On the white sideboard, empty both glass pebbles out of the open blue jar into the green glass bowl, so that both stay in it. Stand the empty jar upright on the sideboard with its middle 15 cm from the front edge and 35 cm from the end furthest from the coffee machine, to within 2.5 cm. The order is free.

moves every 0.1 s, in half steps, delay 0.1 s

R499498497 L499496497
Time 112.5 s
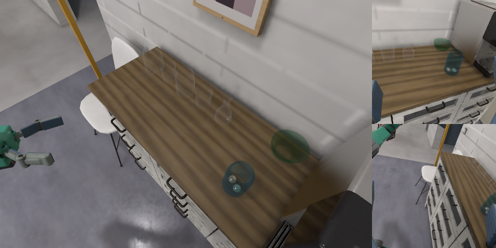C557 R504589172449521583584494553116e540628059 L434592302593519530535465413116e324642295

B505500500
B517501500
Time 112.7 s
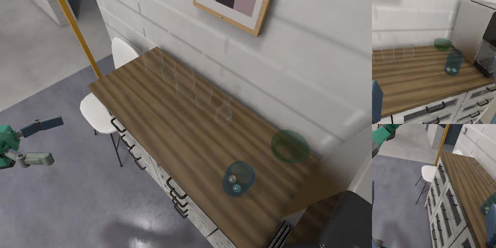C557 R504589172449521583584494553116e540628059 L433592303593519530535465413116e324642295

B533503500
B546504500
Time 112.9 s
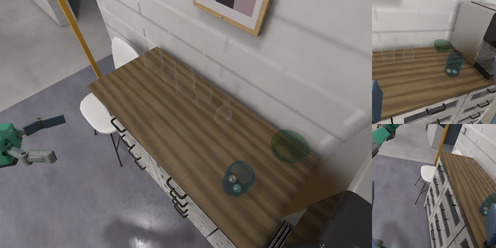C557 R507589174449521583584493553116e542628060 L436592304594518530535465413116e327642297

B551505500
B550504500
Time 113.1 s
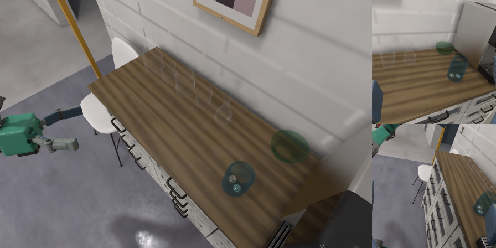C557 R517590181449521583584494553116e550628066 L446592312593519530535465413116e334642303

B541503500
B527502500
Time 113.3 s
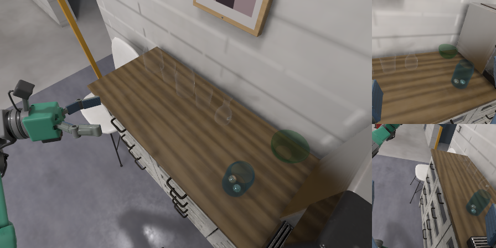C557 R526590190449521583584494554116e561628076 L456593321593519530535464413116e346642312

B511501500
hold
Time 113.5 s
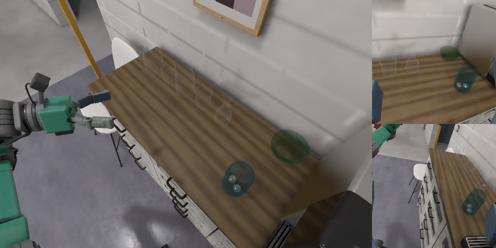C557 R529590192449521583584494554116e563628078 L458593323593519530535464413116e348642314

hold
hold
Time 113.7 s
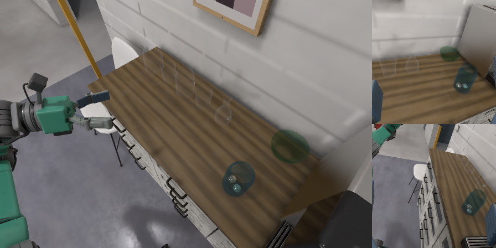C557 R528589191449521583584493554116e564628078 L457592321593519530535465413116e348642314

hold
hold
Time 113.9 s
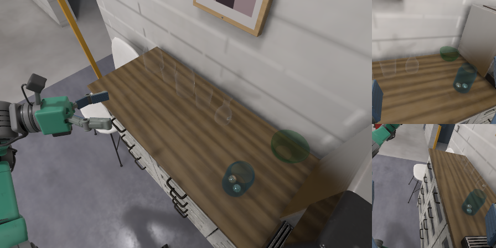C557 R528589191449521583584494553116e563628077 L457592321593519530535465413116e348642314

hold
hold
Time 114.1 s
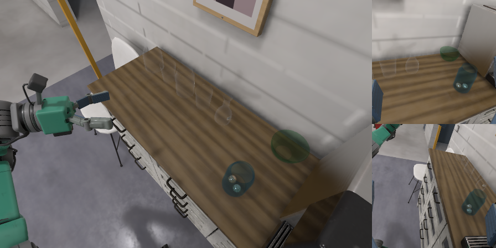C557 R528589191449521583584494553116e564628078 L457592322593519530535465413116e348642314

hold
L511508493502502501500
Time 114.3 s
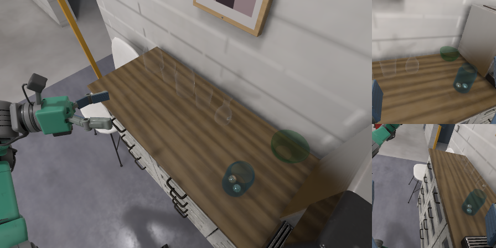C557 R528589191449521583584494553116e563628078 L457592322593519530535465413116e348642314

L523520489504504501500
L541538484506506502500
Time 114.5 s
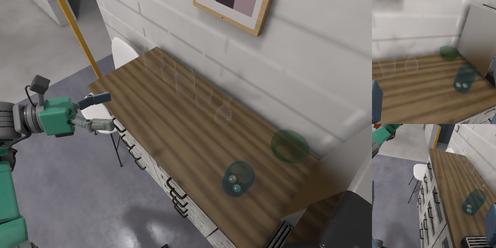C557 R528589191449521583584494553116e564628078 L459594321594519530535465413116e348642314

L558552479509510503500
L568564474511514504500
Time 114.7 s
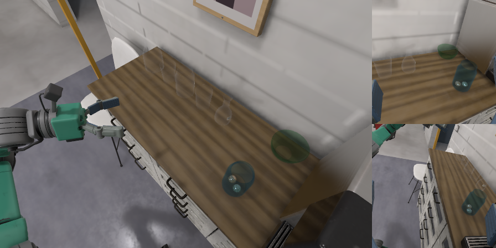C557 R528589191449521583584494553116e564628078 L466600319594519527532469410116e349642314

L573570472514516503500
L573572470516518503500
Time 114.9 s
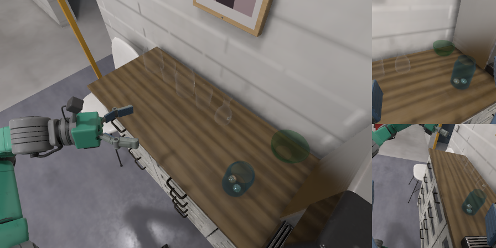C557 R528589191449521583584494553116e564628078 L472606317595519523528472408116e349641315

L573574470517518506500
L575572470517518506500
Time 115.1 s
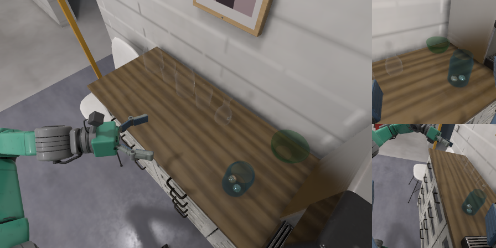C557 R528589191449521583584494553116e564628078 L482617313597520517521480404116e353638317

L575572470517520506500
L575572472517520506500
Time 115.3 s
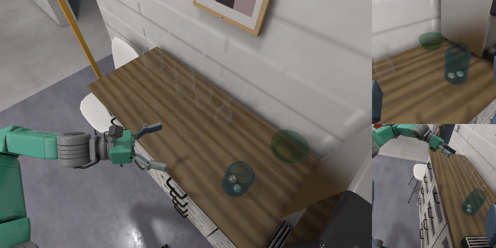C557 R528589191449521583584494553116e564628078 L488623311597521513516485402116e355636319

L574574474515518505500
L577572473513516504500
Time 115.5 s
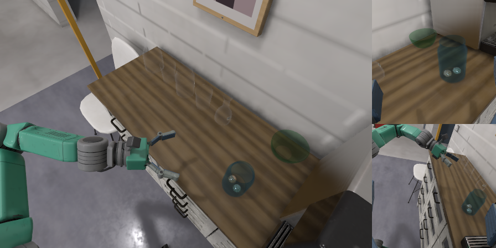C557 R528589191449521583584494553116e564628078 L498633307597522506507493401116e364630323

L576570475513514504500
L571568477509510503500
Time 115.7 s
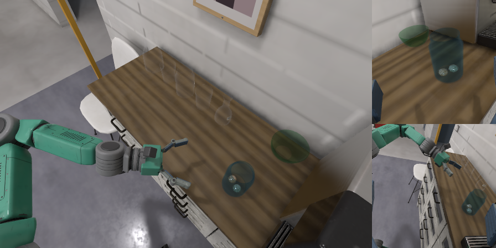C557 R528589191449521583584494553116e563628078 L505639305597523502503496400116e368628325

L563560481506506500500
L548542489
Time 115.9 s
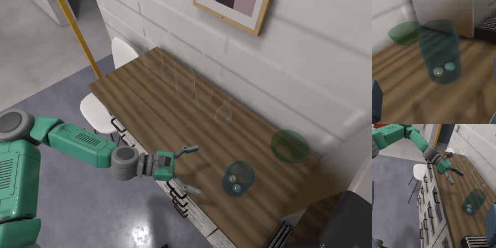C557 R528589191449521583584494553116e563628078 L512647303597524500500499400116e377626328

L532526494
L516510497
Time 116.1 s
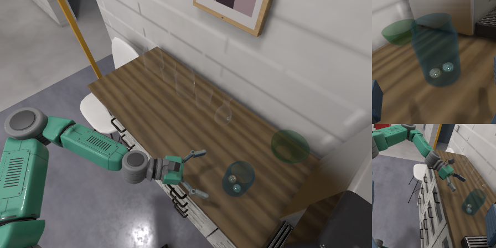C557 R528589191449521583584494553116e563628078 L517651302597524499499500400116e384627330

hold
hold
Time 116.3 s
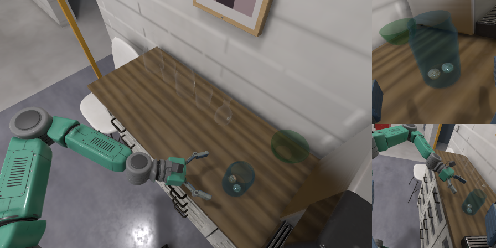C557 R528589191449521583584494553116e563628078 L519652302597524499499500400116e387628331

hold
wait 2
L496494499
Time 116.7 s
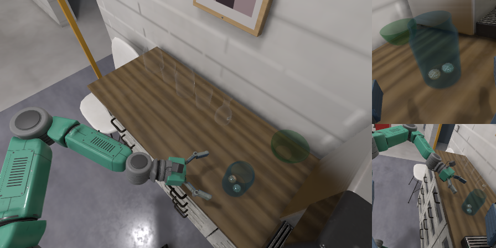C557 R528589191449521583584494553116e563628078 L519652302597524499499500400116e387628331

hold
hold
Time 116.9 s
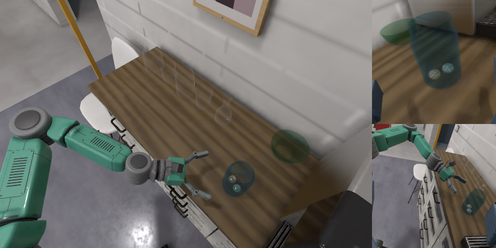C557 R528589191449521583584494553116e563628078 L518652302597524499499500400116e387628330

hold
L509504499
L522512497501500496500
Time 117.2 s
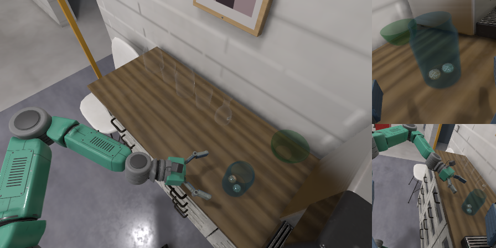C557 R528589191449521583584494553116e563628078 L518652302597524499499500400116e387627330

L543524498501500492500
L558530496499500489500
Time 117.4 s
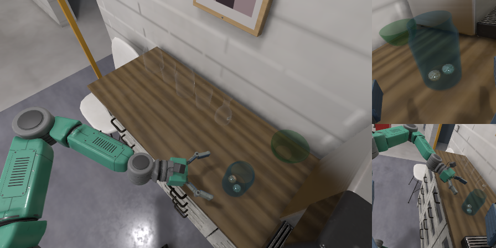C557 R528589191449521583584494553116e563628078 L521653302597523499499501400116e389629331

L570528498499500489500
L573522497501500492500
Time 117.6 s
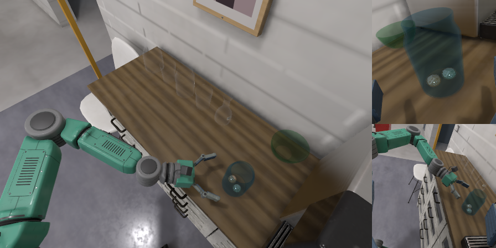C557 R528589191449521583584494553116e563628078 L527657301598519499499500400116e396633332

L562514498
L549508498
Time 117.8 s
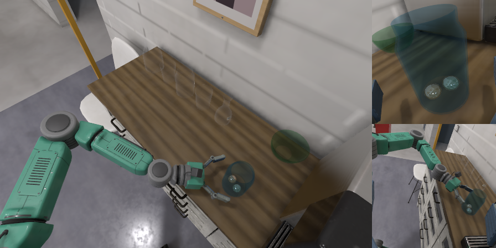C557 R528589191449521583584494553116e563628078 L535660301599516499499500400116e404636332

L536504499
L525502500
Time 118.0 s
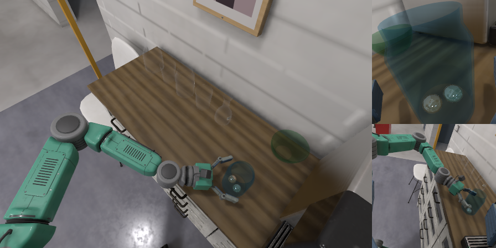C557 R528589191449521583584494553116e563628078 L542661301599516499499500400116e412638332

L513498500
hold
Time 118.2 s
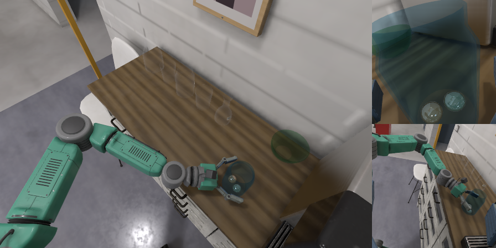C557 R528589191449521583584494553116e563628078 L545662301599516499499501400116e413638332

hold
L496496499498500499460
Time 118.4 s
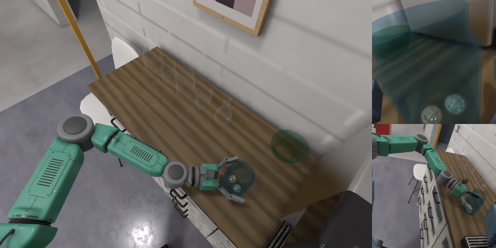C557 R528589191449521583584494553116e563628078 L545662301599516499499501400116e413638332

L498496499498500499460
L498496499500500500460
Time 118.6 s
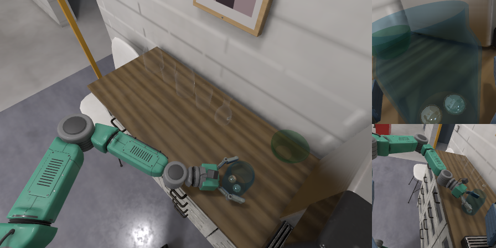C557 R528589191449521583584494553116e563628078 L545662301599516499499500400116e413638332

hold
hold
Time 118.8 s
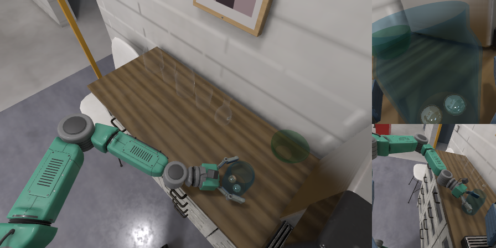C557 R528589191449521583584494553116e563628078 L545662301599516499499500400110e413638332

L498498499500500500460
L497498501500500500460
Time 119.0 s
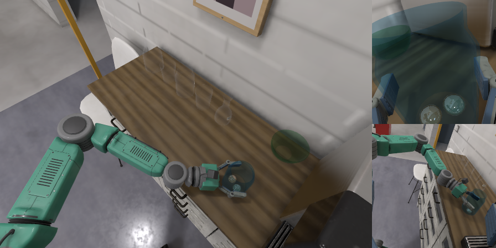C557 R528589190449521583584494553116e563628078 L545662301599516499499500400087e413638332

L497498501500500500490
L497496501500500500490
L497486501500500500490
L497472501
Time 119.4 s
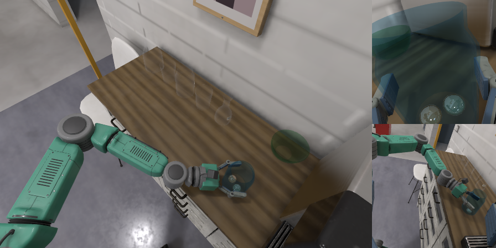C557 R528589190449521583584494553116e563628078 L545662301599516499499500400088e413638332

L499452497
L497442497
